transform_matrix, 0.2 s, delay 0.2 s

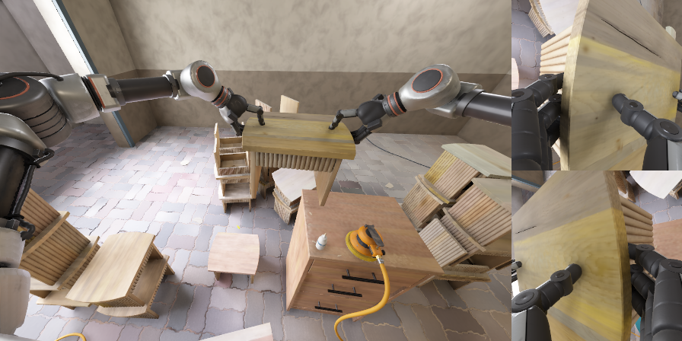R 704 -198 1213, 41 58 -71, -1 -77 -64, 33, tips 0 -27 143, 23 33 146, 0 24 145, -23 20 145. L 709 87 1213, 39 -58 -71, -1 -78 63, 35, tips 0 27 143, 23 -33 147, 0 -25 145, -23 -22 146. Base. Camera 139 10 1475, 77 10 -63, 13 -99 0
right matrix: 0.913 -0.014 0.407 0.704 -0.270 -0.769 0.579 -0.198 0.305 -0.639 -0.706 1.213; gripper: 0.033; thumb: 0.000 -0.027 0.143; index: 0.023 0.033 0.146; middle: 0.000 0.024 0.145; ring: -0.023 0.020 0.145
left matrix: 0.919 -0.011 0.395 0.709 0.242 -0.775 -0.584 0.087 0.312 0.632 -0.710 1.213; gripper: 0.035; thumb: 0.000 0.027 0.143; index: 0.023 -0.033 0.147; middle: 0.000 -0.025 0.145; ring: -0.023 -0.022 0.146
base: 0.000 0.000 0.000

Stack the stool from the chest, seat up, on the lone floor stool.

right matrix: 0.911 -0.012 0.412 0.701 -0.256 -0.800 0.542 -0.194 0.323 -0.600 -0.732 1.220; gripper: 0.019; thumb: 0.000 -0.005 0.136; index: 0.023 0.012 0.141; middle: 0.000 0.005 0.140; ring: -0.023 0.007 0.142
left matrix: 0.917 -0.013 0.399 0.705 0.227 -0.804 -0.549 0.085 0.328 0.594 -0.735 1.221; gripper: 0.020; thumb: 0.000 0.005 0.136; index: 0.023 -0.016 0.142; middle: 0.000 -0.008 0.141; ring: -0.023 -0.007 0.141
base: -0.006 0.127 -0.017
